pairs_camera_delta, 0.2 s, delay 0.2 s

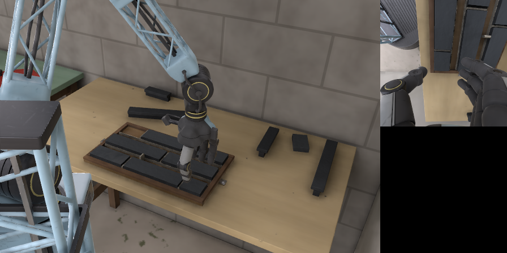R 14 115 1158, -1 81 58, 45 -52 73, 77, tips 0 -52 176, 30 49 178, 0 49 178, -30 49 179. Base. Camera 836, 2 -84 -54

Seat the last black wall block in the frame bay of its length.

position x=+0 y=-4 z=-3 rotation rx=-0.2 ry=-0.1 rz=+0.1 grip=+1 thumb thumb_x=+0 thumb_y=+0 thumb_z=+0 index index_x=+0 index_y=+0 index_z=+0 middle middle_x=+0 middle_y=+0 middle_z=+0 ring ring_x=+0 ring_y=+0 ring_z=+0
